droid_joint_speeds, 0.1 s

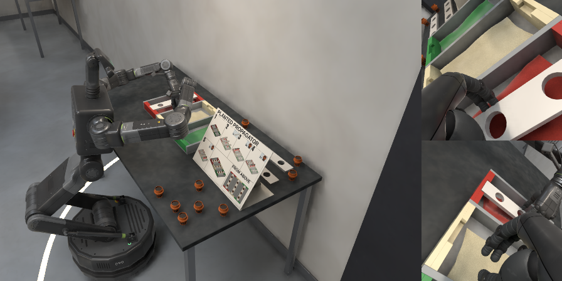R joints 107 22 -85 87 119 -68 -39, 479 35 142, 0 0 -100, -19 98 0, 16, tips 15 31 124, 24 62 125, 6 62 125, -10 40 66, -21 39 60. L joints 74 55 -51 83 104 -84 -55, 533 296 53, -1 0 -100, -20 98 0, 48, tips 15 -13 124, 24 -76 126, 6 -76 125, -10 -43 56, -22 -41 51. Torso joints 180. Base. Camera 23 -1590 1157, 30 75 -59, 93 -37 1

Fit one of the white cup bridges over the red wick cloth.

[0.00, 0.00, 0.00, 0.00, 0.00, 0.00, 0.00, 0.83, 0.000, 0.000, 0.000, 0.000, 0.000, 0.000, 0.000, 0.000, 0.000, 0.000, 0.000, 0.000, 0.000, 0.000, 0.000, 0.01, 0.00, 0.01, 0.00, 0.00, -0.02, 0.01, 0.65, 0.000, 0.000, 0.000, 0.000, 0.000, 0.000, 0.000, 0.000, 0.000, 0.000, 0.000, 0.000, 0.000, 0.000, 0.000, 0.000, 0.000, 0.000, 0.00]
